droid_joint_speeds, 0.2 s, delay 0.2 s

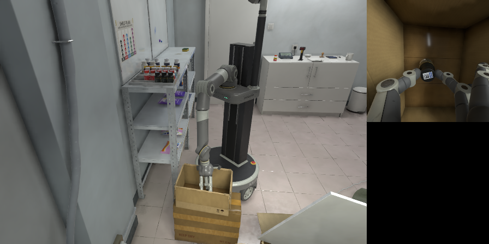R joints -21 85 8 82 3 15 -28, 497 284 479, -7 16 -98, 78 63 5, 31, tips 0 -29 176, 30 117 163, 0 26 178, -30 112 167. Torso joints 745. Base. Camera 1325 1140 1577, -52 -72 -46, -80 60 -3

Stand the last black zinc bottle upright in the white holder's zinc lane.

[-0.40, -0.65, -0.33, 0.48, 0.29, 0.11, 0.06, 0.89, 0.000, 0.000, 0.000, 0.000, 0.000, 0.000, 0.000, 0.000, 0.000, 0.000, 0.000, 0.000, -0.010, 0.000, 0.000, 0.00]
